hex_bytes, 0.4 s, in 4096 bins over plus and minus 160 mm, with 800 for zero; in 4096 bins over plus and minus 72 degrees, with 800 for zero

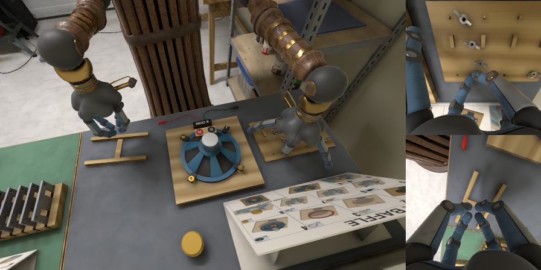R -313 518 387, 0 100 0, -30 0 -95, 17, tips 0 -18 179, 18 0 179, 0 18 178, -18 0 179. L 260 595 338, 0 100 0, 54 0 84, 0, tips 0 8 179, 134 0 166, 0 -8 179, -135 0 166. Base. Camera 621, -3 83 56, 100 4 0

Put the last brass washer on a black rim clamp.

804804803800800800EA38008008008008008008008008008008008007FC7FE7A4800800800FFF8008008007B280083380080080088280084A800800800
